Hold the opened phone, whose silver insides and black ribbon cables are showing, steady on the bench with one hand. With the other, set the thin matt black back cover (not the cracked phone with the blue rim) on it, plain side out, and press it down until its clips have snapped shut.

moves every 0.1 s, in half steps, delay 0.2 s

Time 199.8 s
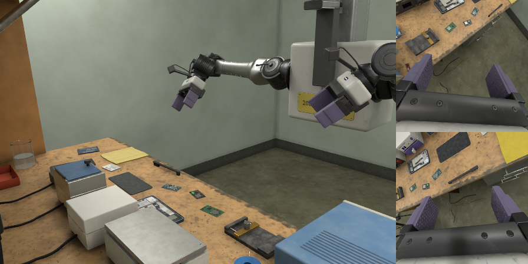C516 R483560543453572449453528584094e514533648 L569545441425563520516489598094e660565399

hold
B500495499
B500482496
B500466492
B500456490
B500456490
B501467493
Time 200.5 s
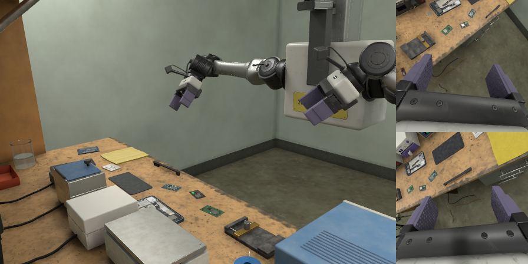C516 R478560551452572450455529584094e511534654 L563545447425563521518489598094e655565404

B501485497
hold
hold
hold
hold
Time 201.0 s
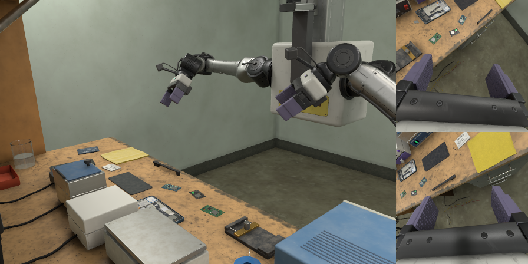C516 R470560563452572451456528585094e504533667 L553545458426563522519489598094e643565414

hold
hold
hold
hold
hold
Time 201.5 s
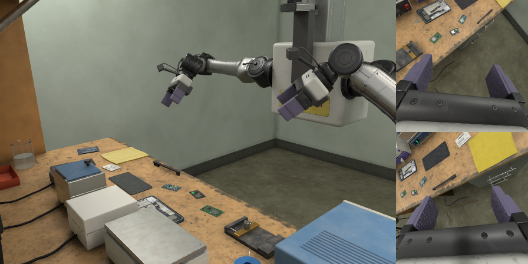C516 R471560563452572451456528585094e505533666 L553545458426563522520489597094e643565413

hold
R492504488489514485500 L487506497498504499500
R486510474478530467500 L470514492497506497500
R474514456465550448500 L450520488495510496500
R468516445460566436500 L437526484493514496500
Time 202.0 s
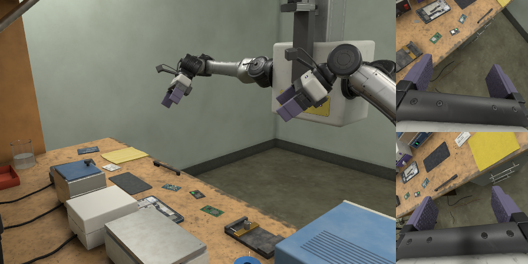C516 R470561562454573450464536586094e504535666 L552546457426564523521490597094e642566413

R466520441460574428500 L432530483491516495500
R468522440462574425500 L432532483492516493500
R468524443465576424500 L434532485494516495500
R468524443471578424500 L434534485494516495500
R468524443475580422500 L434532485493516496500
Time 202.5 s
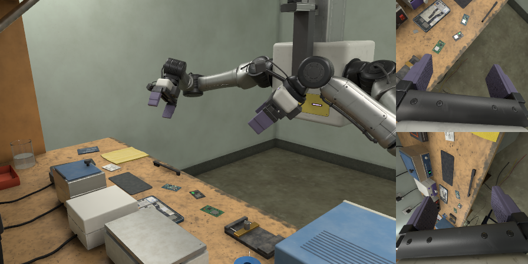C516 R462566547470580448545560566094e491557649 L535553454433569528533494594094e629569415

R468524443479582423500 L434532485493518496500
R468526443484582425500 L434534485493518496500
R469526444486582424500 L434536485494516495500
R469528444491582423500 L437538484495516496500
R468528445496582422500 L437538484495516496500
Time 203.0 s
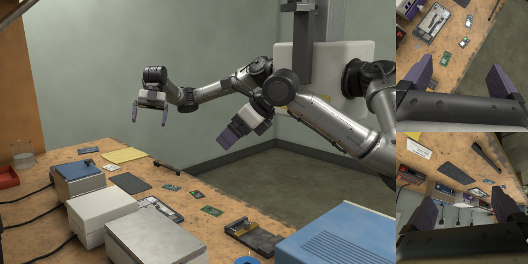C516 R454571534487584447598519506094e484570627 L519561450440573534547498588094e615571418

R469530447501582423500 L437538484494516498500
R469532447506584423500 L437540484494516498500
R469534447511584424500 L440544487495518496500
R471536448515584425500 L441544486495518496500
R471538451519582426500 L441546486494516498500
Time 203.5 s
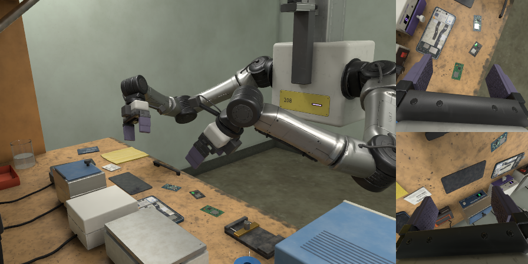C516 R445580518510585447557452433094e482576606 L501573446449577539561499579094e600571423

R473540452522582426500 L444548485496516499500
R476546455526582427500 L447552488497518497500
R477548459531580428500 L450554488497518497500
R481546467530570438500 L458550490497514497500
R486540477526556449500 L470546492496512499500
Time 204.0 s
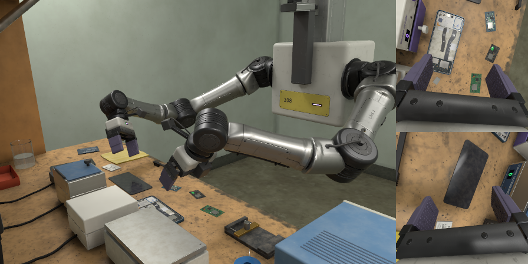C516 R438591505528582450463462415094e481576585 L486586442459580545573500568094e586568431

R491532486522542463500 L481534494497508500500
R495524490517530475500 L489526498498506499500
R498514496509516487500 L494514498
hold
L500500500
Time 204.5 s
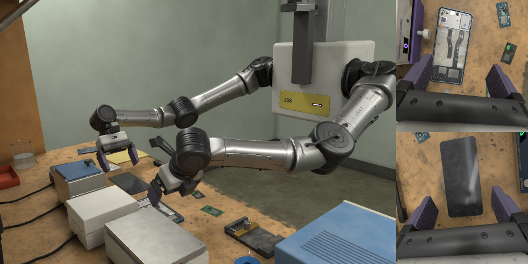C516 R436600500539579453423499436094e482571571 L480595441465581547579500561094e576566438

R500500500
R503502497500500500492 L498504499500500500492
R514508483 L492522491
R524516470500502500500 L486538488500498503500
R520524475 L489542491
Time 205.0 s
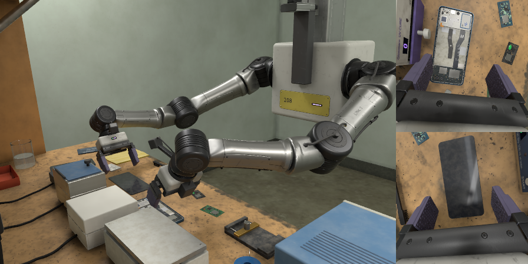C516 R436600500539579453423500436094e483571571 L480596440464581547579500561094e575566439

R512526489 L497532495500498500500
R503518500 L500518500
hold
hold
hold
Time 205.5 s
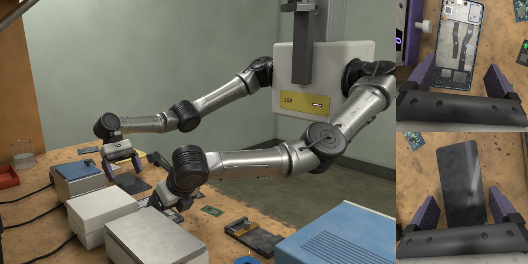C516 R439605496539579452422500437086e485575569 L478604439463581547579500562086e573567442

hold
L500500500
R500500500
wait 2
L500506500
L502512501
